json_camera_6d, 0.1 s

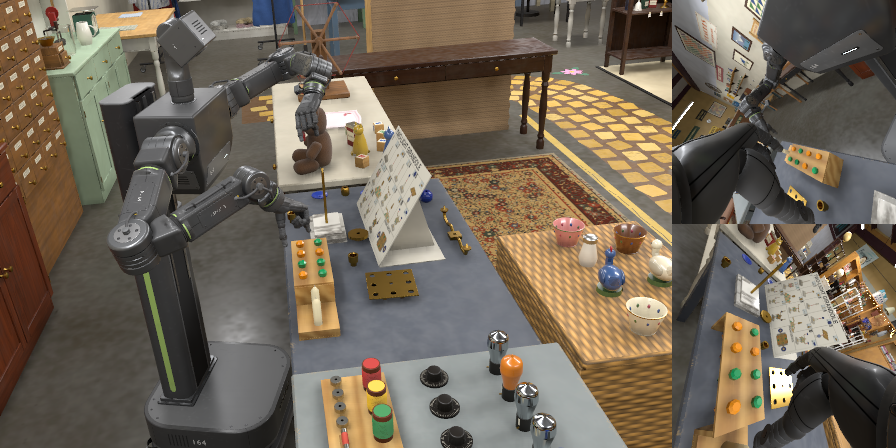R -97 28 1607, 26 92 30, 62 -40 68, 51, tips 13 -4 104, 13 83 105, 5 36 62, -8 33 56, -18 33 50. L -78 -254 1860, 19 96 22, 47 -29 83, 51, tips 13 4 104, 12 -82 105, 6 -37 62, -8 -34 55, -18 -32 50. Base. Camera 961, -7 -89 -46
{"right": {"position": [-0.097, 0.028, 1.607], "rotation": [-0.739, -0.008, 0.673, 0.621, -0.396, 0.677], "gripper": 0.051, "thumb": [0.013, -0.004, 0.104], "index": [0.013, 0.083, 0.105], "middle": [0.005, 0.036, 0.062], "ring": [-0.008, 0.033, 0.056], "little": [-0.018, 0.033, 0.050]}, "left": {"position": [-0.078, -0.254, 1.860], "rotation": [-0.863, 0.049, 0.504, 0.471, -0.286, 0.835], "gripper": 0.051, "thumb": [0.013, 0.004, 0.104], "index": [0.012, -0.082, 0.105], "middle": [0.006, -0.037, 0.062], "ring": [-0.008, -0.034, 0.055], "little": [-0.018, -0.032, 0.050]}, "base": [0.000, 0.000, 0.000]}

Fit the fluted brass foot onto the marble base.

{"right": {"position": [-0.069, 0.010, 1.674], "rotation": [-0.833, 0.090, 0.546, 0.460, -0.436, 0.773], "gripper": 0.051, "thumb": [0.013, -0.004, 0.104], "index": [0.013, 0.082, 0.106], "middle": [0.005, 0.036, 0.062], "ring": [-0.008, 0.033, 0.056], "little": [-0.018, 0.033, 0.051]}, "left": {"position": [-0.086, -0.258, 1.846], "rotation": [-0.689, 0.108, 0.716, 0.695, -0.181, 0.696], "gripper": 0.051, "thumb": [0.013, 0.004, 0.104], "index": [0.012, -0.083, 0.105], "middle": [0.006, -0.037, 0.062], "ring": [-0.008, -0.033, 0.055], "little": [-0.018, -0.032, 0.050]}, "base": [0.000, 0.000, 0.000]}
